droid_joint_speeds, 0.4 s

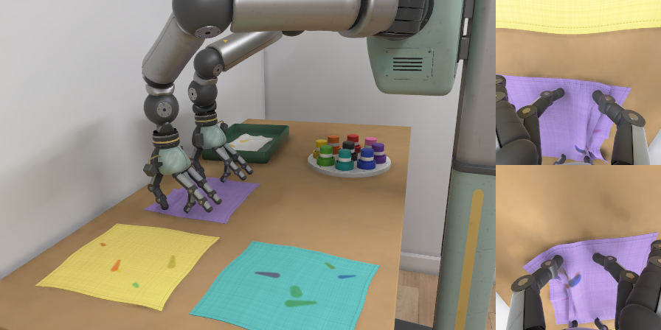R joints 90 -24 -124 46 -65 25 -18, 535 144 20, -6 0 -100, -100 -5 6, 46, tips 0 -33 145, 23 103 129, 0 30 147, -23 103 129. L joints 97 49 -122 92 -65 5 -44, 520 345 19, -5 0 -100, 100 5 -5, 43, tips 0 32 145, 23 -102 129, 0 -29 146, -23 -102 129. Torso joints 750. Base. Camera -67 1122 443, 42 -84 -33, -90 -44 -4

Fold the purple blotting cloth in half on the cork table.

[-0.17, 0.07, 0.51, -0.15, -0.40, -0.48, -0.36, 0.66, 0.000, 0.003, 0.000, 0.000, 0.000, 0.000, 0.000, 0.000, 0.000, 0.000, 0.000, 0.000, 0.05, 0.05, 0.02, 0.09, -0.02, -0.04, 0.06, 0.62, 0.000, -0.004, 0.000, 0.000, 0.000, 0.000, 0.000, 0.000, 0.000, 0.000, 0.000, 0.000, -0.001, 0.000, 0.000, 0.000]
